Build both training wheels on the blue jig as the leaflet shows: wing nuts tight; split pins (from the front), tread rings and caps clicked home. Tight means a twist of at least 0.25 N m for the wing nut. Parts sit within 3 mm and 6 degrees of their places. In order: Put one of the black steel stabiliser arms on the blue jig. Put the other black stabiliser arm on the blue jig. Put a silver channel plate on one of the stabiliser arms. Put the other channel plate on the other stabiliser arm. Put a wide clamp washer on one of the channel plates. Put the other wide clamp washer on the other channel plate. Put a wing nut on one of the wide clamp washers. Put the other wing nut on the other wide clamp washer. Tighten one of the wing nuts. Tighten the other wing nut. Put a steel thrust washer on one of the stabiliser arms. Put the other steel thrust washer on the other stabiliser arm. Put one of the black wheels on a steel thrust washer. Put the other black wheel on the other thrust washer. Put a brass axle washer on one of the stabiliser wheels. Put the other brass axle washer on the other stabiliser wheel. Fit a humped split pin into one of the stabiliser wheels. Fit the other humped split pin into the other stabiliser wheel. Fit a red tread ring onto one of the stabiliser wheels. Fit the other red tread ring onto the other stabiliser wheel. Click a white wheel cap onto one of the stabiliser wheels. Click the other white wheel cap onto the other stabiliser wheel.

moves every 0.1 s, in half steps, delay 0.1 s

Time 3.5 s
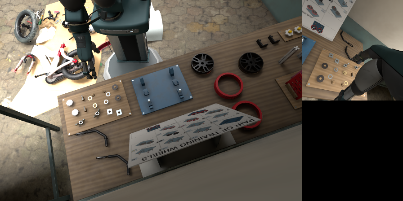C570 R428655344501600500494500400096t515488623i521606624m504606625e429574456

hold
Rt507504501i500503499m500501500
Rt537527501i501509496m500509499
Rt557557487i503525486m500522495
Rt549581466i505530479m500538483
Rt509586453i504527478m500534479
Rt485560465m500521484
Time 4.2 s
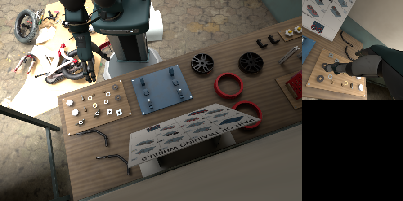C570 R428655344501600500494500400073t575542611i524627613m504631619e429574456

Rt479530482i501505495
Rt488509496i499500500m501500500
Rt495494506i493477517m500473518
Rt492479512i490443526m500426518
Rt483465510i494423518m501402482
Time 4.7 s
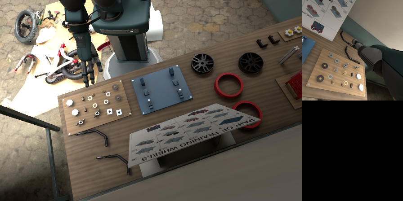C570 R428655344501600500494500400024t558600578i523632609m504644610e429574456

Rt471457500i498440504m502426453
Rt473464495i500468497m502469456
Rt483479494i500492498
Rt493492495i500497499m500499494
Rt496498497m500500498
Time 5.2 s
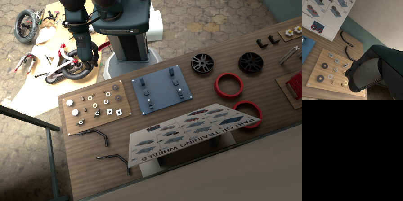C570 R428655344501600500494500400000t527548585i517551626m506544576e429574456

R490512479498502500500t498498499
R474530449496506501500t499499499i500499500
R463544427496508501500t499499498
R459548422496508501500t499500498
R459546422494508501500t498500499
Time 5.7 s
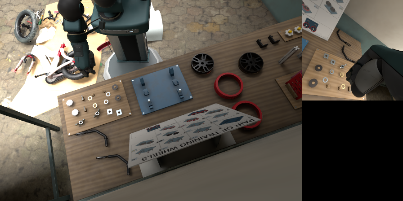C570 R423661335500600498491498400000t523544582i517548625m506544574e429573446

R459546422492508500500
R458546421492508500500
R458546421493506503500
R459546422493506503500
R459548422493506503500
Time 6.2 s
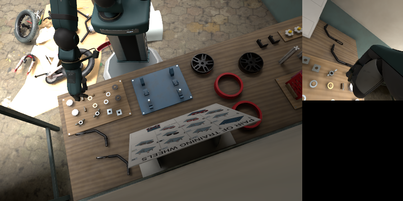C570 R413673314500600494484494401000t521544581i517548625m506544574e425575421

R459548422493506503500
R458546421491504502500
R459546422491504502500
R459546422493504503500
R469534442
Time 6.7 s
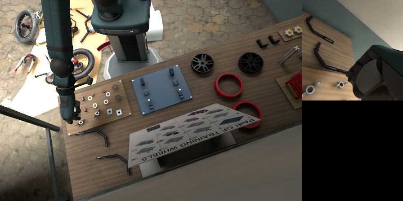C570 R403685294498599489480488403000t521544581i517548625m506544574e420584398

R484516472496502501500
hold
hold
R500506500
R500528500
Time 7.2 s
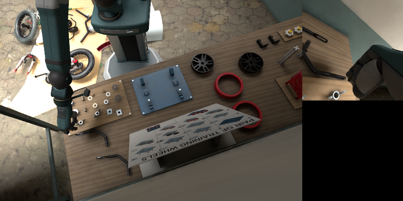C570 R399689286497599486479486403000t521544581i517548625m506544574e418589391

R500550500
R500554500
R503544497
R516526481500496500500
R528514463500494500500
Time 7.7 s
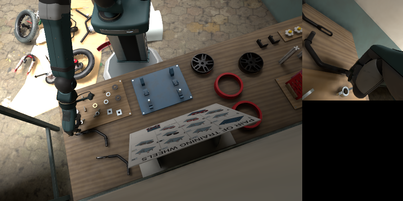C570 R399700286497599486479486403000t521544581i517548625m506544574e416593386

R533508452500492500500
R533506450500492500500
R530504447500494500500
R526502444500494500500
R522500445
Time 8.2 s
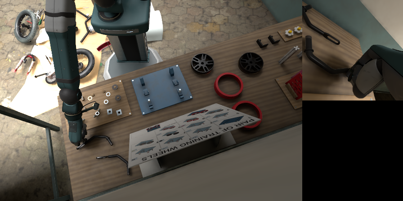C570 R406702274498599487485487402000t521544581i517548625m506544574e419600379

R519496451498496500500
R513474476498500498500
R513454507499504494500
R517454536503512486500
R526470553506518481500
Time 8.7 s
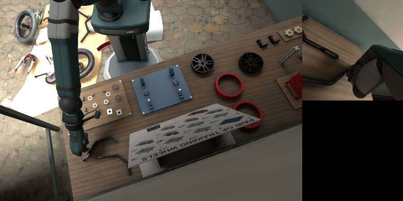C570 R410697266500599487486487402000t521544581i517548625m506544574e420602376

R531480558507520477500
R533480558507520477500
R532482560507520477500
R531484556507520479500
R519490535505512487500
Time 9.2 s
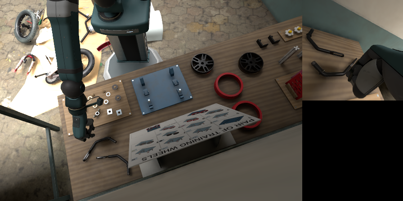C570 R419691280517598490467496406000t521544581i517548625m506544574e423592387

R508496512
hold
hold
hold
Rt500500507i499508502
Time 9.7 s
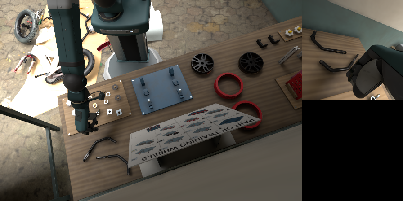C570 R421690285522597491462500408000t521544581i517548625m506544574e424589390

Rt498492529i498527505
Rt496468542i498545502
Rt495450533i499546497
Rt496455514i500530495
Rt498473499
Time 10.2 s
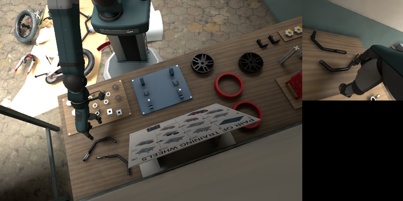C570 R421690285522597491462500407050t516506626i515597626m506544574e424589390

Rt499489497
hold
Rt500508501i500495502
R507508495t500515500i500488501
R515516489500498500500t500515497i500489501
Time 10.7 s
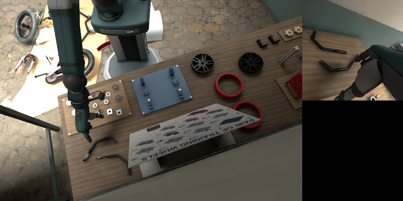C570 R421690285522597491462500407064t515494624i515602625m506544574e424589390

R517520485500496500500t500512492i500489495
R517518485t501513484i500489488
R517518485500498500500t501511486i501487483
R517518485500496500500t501511491i501490488
R517520485t501510497i501490494
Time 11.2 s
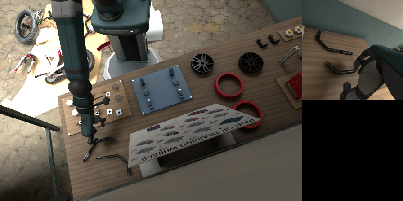C570 R426695281522597492465500406030t516516608i516578611m506544574e425592386

R517518485500498500500t500505499i501490499
R517520485500498500500t500502499i501494499
R517520485500496500500i500497500
R515524489i500499500
R510528492t501503500i500499500
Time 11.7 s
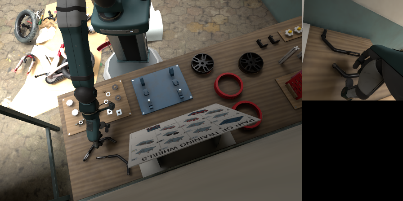C570 R430700277522597493467500405018t517523606i517569608m506544574e426597381

R505530495t500501500i500498499
R502530498t500505499i501494498m500500498
R500520500t500501500i500498500m500500499
Rt501505499i501496499m500500498
Rt500499501i499503501m500500501
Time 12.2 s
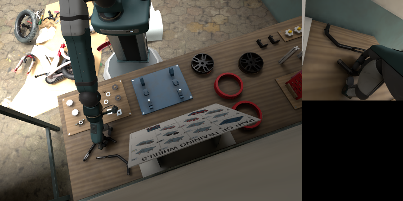C570 R431707276523597493468500405013t517527606i518565607m506543573e427601377

Rt500503501i500496501
Rt500503501m500500502
Rt501504500i501495500
Rt501504500i501495500
Rt500503500i500495500
Rt500503500i500495500
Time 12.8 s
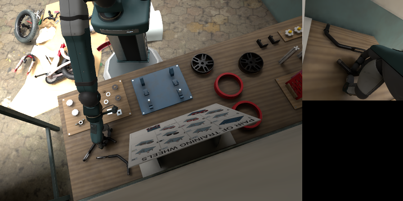C570 R431707276523597493468500405005t518532607i518560608m506543574e427601377

Rt500500498i500498498
Rt501505496i502493495m500500497
Rt501511494i502489493
Rt501512494m500500497
Rt501512494i502488493m500500497
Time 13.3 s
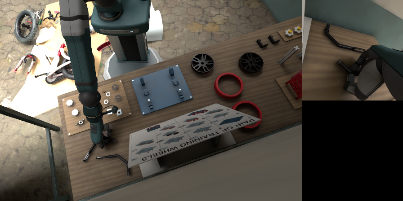C570 R431707276523597493468500405002t518534605i519557607m506543572e427601377

Rm500500497
Ri501487493m500500497
R502500500m500500497
Rt503509497i496489494m500500497
Rt504509496i500488493m500500497
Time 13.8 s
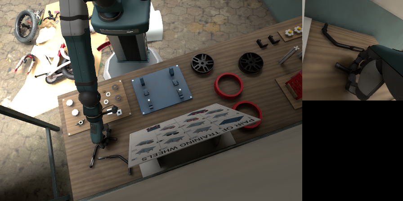C570 R431707276523597492468500405000t516535605i520557608m506543567e427601377

Ri502488492m500500497
R503476503498500500500t503510495i501487491m500501498
R507432506
R522408521493504494500t504511495m500501499
R545418540488506487500
